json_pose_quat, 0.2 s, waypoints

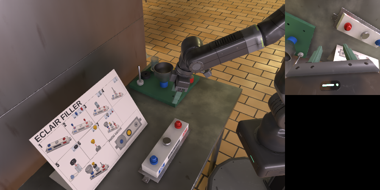R 477 -131 1019, 25 -7 -97, 15 99 -3, 64. Camera 625 575 1668, -2 -74 -67, -99 8 -7
{"arm": {"position": [0.477, -0.131, 1.019], "rotation": [0.128, 0.072, 0.989, -0.026], "gripper": 0.064}}

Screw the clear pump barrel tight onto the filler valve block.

{"arm": {"position": [0.483, -0.184, 1.023], "rotation": [0.108, 0.032, 0.993, -0.028]}}
